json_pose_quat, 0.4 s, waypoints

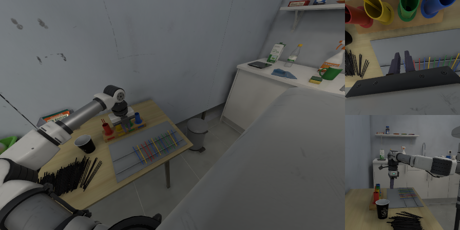R 731 -155 104, 6 -1 -100, -6 -100 0, 13. Base. Camera 234 -56 570, 58 -50 -64, -66 -75 0
{"arm": {"position": [0.731, -0.155, 0.104], "rotation": [0.002, 0.999, -0.029, 0.031], "gripper": 0.013}, "base": [0.000, 0.000, 0.000]}

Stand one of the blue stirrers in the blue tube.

{"arm": {"position": [0.711, -0.143, 0.075], "rotation": [-0.001, 0.992, -0.029, -0.123]}}
